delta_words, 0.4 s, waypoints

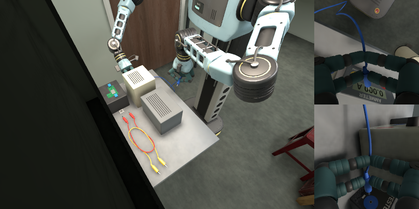R -154 626 616, 44 64 -63, 29 -77 -57, 0, tips 19 -1 109, 19 10 109, -19 11 107, -19 -10 107. L 94 555 552, 0 100 0, 86 1 -52, 0, tips 19 2 107, 19 -8 108, -19 -11 109, -19 9 108. Base. Camera 662, -3 81 59, 100 4 0

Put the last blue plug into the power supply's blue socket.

R left 10 up 2 near 10 tipnear 1 cw 1 tipright 3t500511489i500487490m500485488r500514488 L right 0 tipaway 0t500489488i500513491m500520483r500482484 B500500500
